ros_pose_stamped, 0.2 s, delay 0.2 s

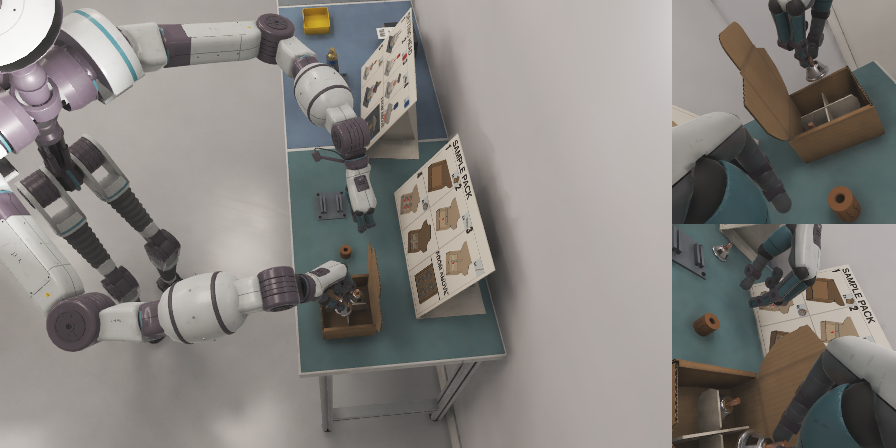R 875 169 141, 42 11 -90, -4 99 11, 0, tips 22 43 153, 24 68 155, 9 56 78. L 748 398 98, 9 -6 -99, -86 50 -11, 7, tips 22 -38 153, 24 -78 155, 9 -54 93. Base. Camera 1216 -288 1393, -34 42 -84, 78 63 0
right_pose: {position: {x: 0.8746, y: 0.1692, z: 0.1410}, orientation: {x: -0.007, y: 0.975, z: 0.056, w: 0.216}}
right_gripper: {position: 0.0000}
right_thumb: {thumb_x: 0.0218, thumb_y: 0.0432, thumb_z: 0.1531}
right_index: {index_x: 0.0245, index_y: 0.0683, index_z: 0.1551}
right_middle: {middle_x: 0.0089, middle_y: 0.0563, middle_z: 0.0784}
left_pose: {position: {x: 0.7483, y: 0.3975, z: 0.0976}, orientation: {x: -0.498, y: 0.866, z: -0.047, w: 0.023}}
left_gripper: {position: 0.0071}
left_thumb: {thumb_x: 0.0215, thumb_y: -0.0385, thumb_z: 0.1530}
left_index: {index_x: 0.0235, index_y: -0.0777, index_z: 0.1551}
left_middle: {middle_x: 0.0088, middle_y: -0.0543, middle_z: 0.0925}
base: {forward: 0.0000, left: 0.0000, turn_left: 0.000}

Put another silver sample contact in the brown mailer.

right_pose: {position: {x: 0.8864, y: 0.1785, z: 0.1319}, orientation: {x: -0.001, y: 0.973, z: 0.062, w: 0.222}}
right_thumb: {thumb_x: 0.0232, thumb_y: 0.0523, thumb_z: 0.1507}
right_index: {index_x: 0.0256, index_y: 0.0587, index_z: 0.1520}
right_middle: {middle_x: 0.0089, middle_y: 0.0564, middle_z: 0.0782}
left_pose: {position: {x: 0.7483, y: 0.3977, z: 0.0975}, orientation: {x: -0.499, y: 0.865, z: -0.047, w: 0.023}}
left_gripper: {position: 0.0069}
left_thumb: {thumb_x: 0.0214, thumb_y: -0.0389, thumb_z: 0.1532}
left_index: {index_x: 0.0234, index_y: -0.0769, index_z: 0.1545}
left_middle: {middle_x: 0.0088, middle_y: -0.0540, middle_z: 0.0922}
base: {forward: 0.0001, left: 0.0001, turn_left: 0.000}
